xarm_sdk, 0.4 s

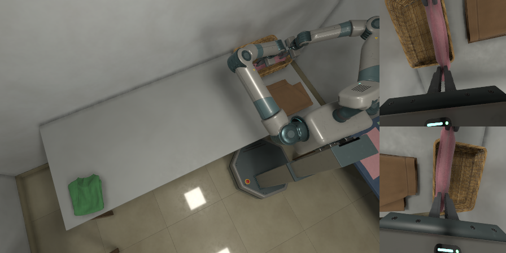R 635 -158 241, 26 0 -97, 97 0 26, 12. L 630 28 242, 26 1 -97, -97 0 -26, 9. Base. Camera -60 821 1519, 30 -14 -94, -34 -94 3
right.set_servo_cartesian([635.0, -158.5, 241.5, 164.8, -0.1, 90.1])
right.set_gripper_position(78)
left.set_servo_cartesian([630.1, 27.9, 242.0, -164.8, 0.5, -89.8])
left.set_gripper_position(63)
base.move(0.0, 0.0, 0.0)

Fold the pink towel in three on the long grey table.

right.set_servo_cartesian([634.6, -157.8, 241.9, 164.8, 0.0, 90.0])
right.set_gripper_position(41)
left.set_servo_cartesian([629.7, 28.8, 242.3, -164.7, 0.5, -89.9])
left.set_gripper_position(42)
base.move(1.6, -10.8, -0.1)
